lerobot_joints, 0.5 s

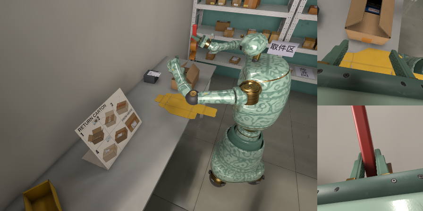R joints 102 73 -87 123 -17 -55 116, 623 -312 1182, 91 11 40, 4 -98 17, 22. L joints 92 24 -63 77 128 -89 -14, 608 17 983, 2 -69 -73, -100 -3 -1, 90. Torso joints 218. Base. Camera 192 1249 1725, 34 -70 -63, -90 -43 0
{"right_j1.pos": 101.9, "right_j2.pos": 73.3, "right_j3.pos": -87.0, "right_j4.pos": 122.5, "right_j5.pos": -17.2, "right_j6.pos": -54.5, "right_j7.pos": 115.6, "right_grip.pos": 20, "left_j1.pos": 92.1, "left_j2.pos": 24.3, "left_j3.pos": -62.8, "left_j4.pos": 77.3, "left_j5.pos": 127.7, "left_j6.pos": -89.0, "left_j7.pos": -13.7, "left_grip.pos": 82, "t1.pos": 218.1, "forward.pos": 0.0, "left.pos": 0.0, "turn_left.pos": 0.0}

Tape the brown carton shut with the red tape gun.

{"right_j1.pos": 102.1, "right_j2.pos": 73.1, "right_j3.pos": -87.0, "right_j4.pos": 122.7, "right_j5.pos": -16.8, "right_j6.pos": -54.7, "right_j7.pos": 114.9, "right_grip.pos": 0, "left_j1.pos": 92.0, "left_j2.pos": 24.6, "left_j3.pos": -62.7, "left_j4.pos": 77.6, "left_j5.pos": 127.8, "left_j6.pos": -89.0, "left_j7.pos": -13.8, "left_grip.pos": 82, "t1.pos": 218.2, "forward.pos": 13.3, "left.pos": -70.2, "turn_left.pos": 0.1}
